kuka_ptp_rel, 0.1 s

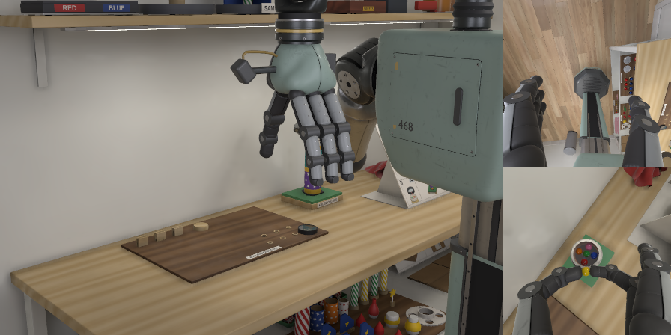R joints -26 34 117 78 11 -88 98, -250 -863 224, -33 -43 -84, -79 62 0, 8, tips 0 -15 129, 23 82 144, 0 11 130, -23 88 141. L joints 144 20 -120 104 -71 47 -102, 476 100 448, 0 0 -100, 0 -100 0, 126, tips 0 76 145, 23 -74 147, 0 -74 147, -23 -74 147. Torso joints 775. Base. Camera 911 734 634, -49 -84 -25, -87 50 0

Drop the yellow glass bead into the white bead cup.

R: PTP_REL {A1 -0.26, A2 0.82, A3 0.20, A4 -1.79, A5 0.01, A6 0.97, A7 -0.03}
R: GRIP(0.0)
